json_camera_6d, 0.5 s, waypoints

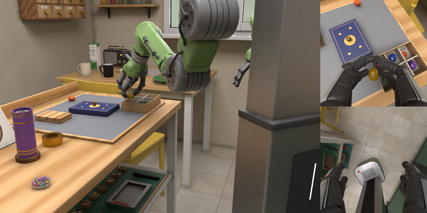R 385 -95 1270, -3 95 31, 100 3 0, 126, tips 18 -74 147, 18 74 147, -18 74 147, -18 -74 147. L -127 -58 1194, -35 72 59, 72 -19 67, 0, tips 18 8 146, 18 -5 146, -18 -18 147, -18 19 147. Base. Camera 377, 0 -96 -29
{"right": {"position": [0.385, -0.095, 1.270], "rotation": [0.005, -0.314, 0.950, 1.000, 0.031, 0.005], "gripper": 0.126, "thumb": [0.018, -0.074, 0.147], "index": [0.018, 0.074, 0.147], "middle": [-0.018, 0.074, 0.147], "ring": [-0.018, -0.074, 0.147]}, "left": {"position": [-0.127, -0.058, 1.194], "rotation": [-0.596, -0.661, 0.455, 0.722, -0.192, 0.665], "gripper": 0.000, "thumb": [0.018, 0.008, 0.146], "index": [0.018, -0.005, 0.146], "middle": [-0.018, -0.018, 0.147], "ring": [-0.018, 0.019, 0.147]}, "base": [0.000, 0.000, 0.000]}

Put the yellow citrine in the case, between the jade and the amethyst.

{"right": {"position": [0.385, -0.095, 1.271], "rotation": [0.005, -0.314, 0.949, 0.999, 0.031, 0.005], "gripper": 0.126, "thumb": [0.018, -0.074, 0.147], "index": [0.018, 0.074, 0.147], "middle": [-0.018, 0.074, 0.147], "ring": [-0.018, -0.074, 0.147]}, "left": {"position": [-0.057, -0.065, 1.258], "rotation": [-0.375, -0.700, 0.608, 0.903, -0.128, 0.409], "gripper": 0.000, "thumb": [0.018, 0.005, 0.145], "index": [0.018, -0.002, 0.144], "middle": [-0.018, -0.012, 0.145], "ring": [-0.018, 0.013, 0.145]}, "base": [0.000, 0.000, 0.000]}
